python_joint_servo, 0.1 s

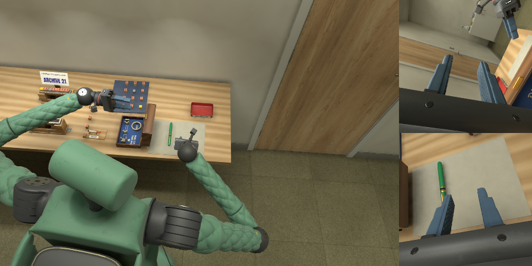R joints 14 39 -32 140 -165 83 49, 610 -160 122, 72 18 -67, 12 -98 -13, 36. L joints 45 60 -54 120 -29 39 -165, 640 121 296, 1 -100 0, -8 0 -100, 38. Torso joints 704. Camera -223 -295 1482, 55 4 -84, 17 -98 6
right.servo_j([0.241, 0.680, -0.561, 2.440, -2.875, 1.449, 0.858])
right.gripper.move(0.036)
left.servo_j([0.788, 1.046, -0.935, 2.089, -0.499, 0.672, -2.877])
left.gripper.move(0.038)
torso.move(0.704)

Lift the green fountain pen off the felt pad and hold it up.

right.servo_j([0.387, 0.720, -0.726, 2.409, -2.871, 1.484, 0.947])
